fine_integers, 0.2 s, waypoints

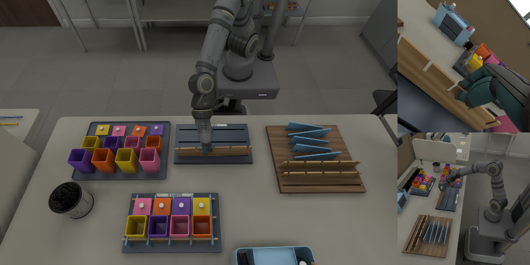R 525 -156 79, 8 8 -99, 100 -5 8, 0, tips 13 33 103, 20 44 106, 5 44 105. Base. Camera 866 -182 694, -55 -1 -83, 0 100 -1
52484,-15632,7884,-22668,-21667,-1788,0,1298,3341,10332,2040,4356,10571,512,4444,10508,0,0,0

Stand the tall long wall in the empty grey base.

52050,-15625,7401,-22979,-22044,-2144,41,1997,7158,7670,1246,1862,9073,336,2373,9034,12,12,-2
